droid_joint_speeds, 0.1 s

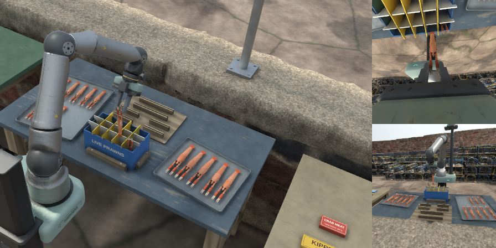R joints -24 29 -39 100 9 90 -18, 425 -48 307, -54 0 -84, -1 -100 1, 25. Torso joints 581. Base. Camera -639 -761 1401, 69 27 -67, 45 -88 11

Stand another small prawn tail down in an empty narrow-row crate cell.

[0.03, 0.07, 0.03, 0.06, 0.04, -0.12, -0.02, 0.82, -0.001, 0.000, 0.000, 0.00]
